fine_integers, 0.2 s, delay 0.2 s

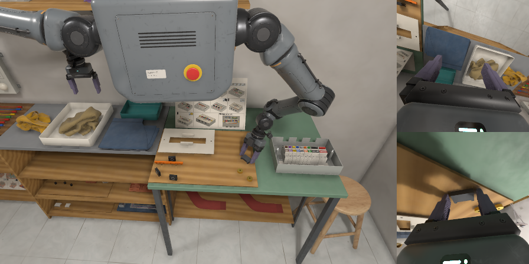R 192 -313 26, -24 33 -91, -80 -60 -1, 62. L 310 436 378, 0 0 -100, 0 100 0, 94. Base. Camera -668 -65 926, 77 0 -64, -2 -100 -3
19186,-31262,2603,-25872,13011,5487,6217,30978,43575,37762,7,-31415,-1,9400,0,0,0

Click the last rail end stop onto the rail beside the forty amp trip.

19218,-31243,2609,-25880,13019,5514,3933,30990,43579,37770,7,-31417,-3,9400,2,0,1
